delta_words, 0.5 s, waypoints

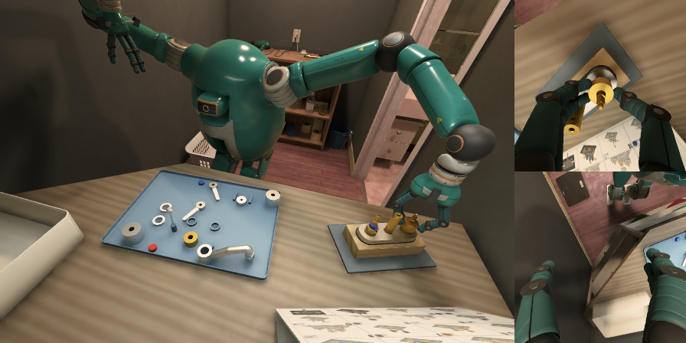R -432 235 838, 0 100 -1, 83 -1 -55, 126, tips 0 -75 146, 12 74 147, -12 74 147. L 426 443 379, 1 100 -1, 77 -1 -63, 30, tips 0 27 145, 12 -20 147, -12 -20 147. Base. Camera 545, 4 63 78, 100 -7 0

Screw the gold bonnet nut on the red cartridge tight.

R right 0 L left 1 near 1 cw 43 close 17t500489497i500508498m500508497
